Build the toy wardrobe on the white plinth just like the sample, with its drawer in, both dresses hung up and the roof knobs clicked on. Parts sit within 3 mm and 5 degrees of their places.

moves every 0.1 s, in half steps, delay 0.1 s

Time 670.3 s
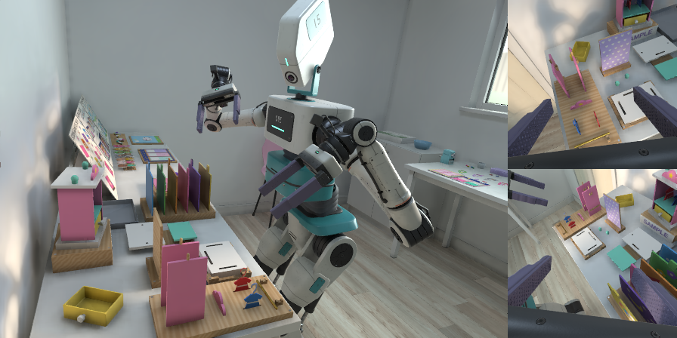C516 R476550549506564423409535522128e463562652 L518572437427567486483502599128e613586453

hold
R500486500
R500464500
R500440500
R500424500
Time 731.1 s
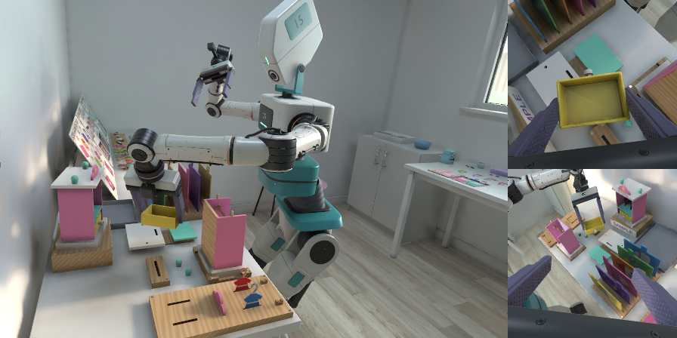C516 R464530573492564424414535538128e462547669 L450604474508588547599500483097e520542441

L526496537500562500500
L528500535500560500500
L529500534501560498500
L528500535501560498500
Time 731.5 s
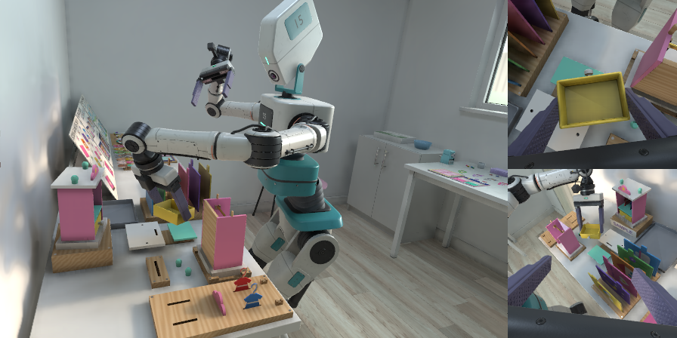C516 R464530573492564424414535538128e462547669 L456604482528588537580500440097e511541446

L529504539500558500500e470490522
L536508547500552500500e477490517
L547514562500534500500e493506505
L556524573500514500500e503514497
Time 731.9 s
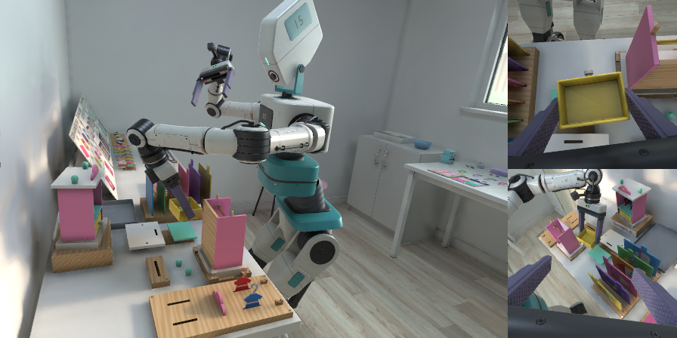C516 R464530574492564424414535538128e462547669 L463605491542588522547500412097e505540450

L561542567e512516489
L560556553
L555568532
L548574512
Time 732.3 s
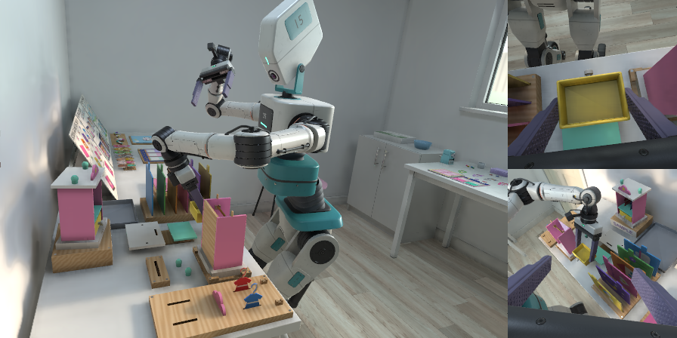C516 R464530574492564424414535538128e462548669 L476614505543588518541499409097e507544449

L530564502
L513546501
L504530498500500500500
L501520498
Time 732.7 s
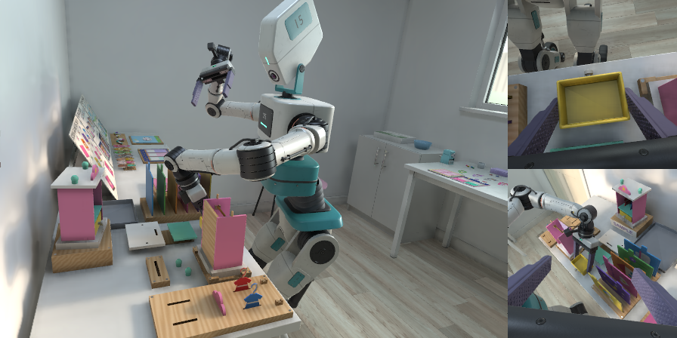C516 R464530573492564424414535538128e462547669 L483627507543588519541500409097e510550447

L500510500
hold
hold
hold
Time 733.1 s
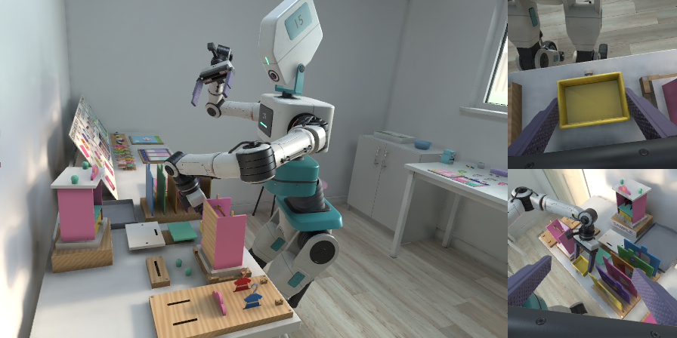C516 R464530573492564424414535538128e462547669 L483630507543588519541500409097e510551448

L500500500500500500523
hold
hold
hold
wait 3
